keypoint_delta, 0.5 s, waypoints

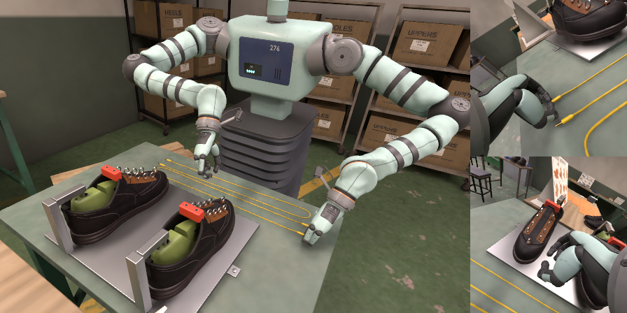R -32 386 560, 31 94 -16, -51 2 -86, 5, tips 15 27 90, 15 52 92, 5 36 62. L 206 495 464, -27 95 15, 49 0 87, 0, tips 15 -31 89, 16 -44 91, 5 -37 61. Base. Camera 491, 3 50 86, 100 -6 0

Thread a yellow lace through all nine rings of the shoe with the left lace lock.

R500500500503500504498500496t499500501i500500500m500500500 L501489503498501494498501494t500494497i501505497m500500494 B500500500
